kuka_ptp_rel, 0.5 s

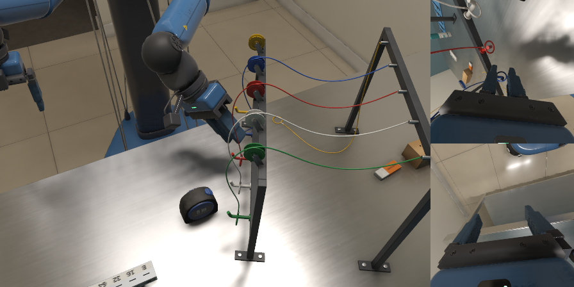R joints 27 -8 122 0 -109 -27, 355 -358 94, 8 -5 -100, 0 100 -5, 94. L joints -32 22 73 -39 -89 151, 590 65 85, 42 49 -77, -72 -35 -61, 24. Torso joints 772. Base. Camera 1057 -152 659, -61 23 -76, 35 94 0

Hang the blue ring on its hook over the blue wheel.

L: PTP_REL {A1 0.01, A2 0.09, A3 -0.22, A4 0.00, A5 0.10, A6 0.07}
L: GRIP(40.3)
